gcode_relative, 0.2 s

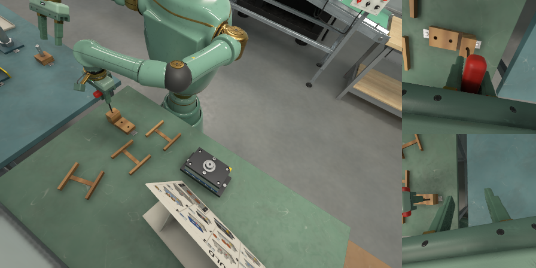R 465 -272 311, 46 8 -88, 18 -98 0, 51. L 463 -68 148, 0 0 -100, -3 -100 0, 20. Base. Camera 772 482 798, -52 -20 -83, -54 83 14

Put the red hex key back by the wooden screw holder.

T2 G91 G1 X0.2 Y0.9 Z-4.3 A0.0 B0.0 C0.0 S0.5
